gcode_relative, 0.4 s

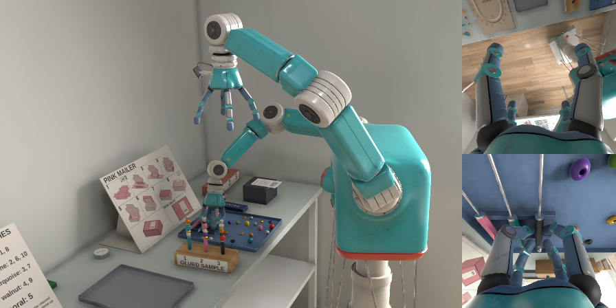R 561 -233 848, 9 31 -95, -47 85 23, 23, tips 0 -18 123, 18 0 123, 0 18 123, -18 0 123. L 401 289 1399, 1 0 -100, 25 -97 1, 126, tips 0 73 123, 73 0 123, 0 -73 123, -73 0 123. Base. Camera 203 1512 1713, 15 -94 -31, -99 -14 -4

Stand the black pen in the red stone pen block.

T1 G91 G1 X-0.1 Y-0.8 Z-0.8 A0.0 B0.0 C0.0 S15.2
T1 M100 (thumb) 0.0 -2.6 0.2
T1 M100 (index) 2.8 0.0 0.3
T1 M100 (middle) 0.0 -4.3 0.1
T1 M100 (ring) 4.6 0.0 0.2
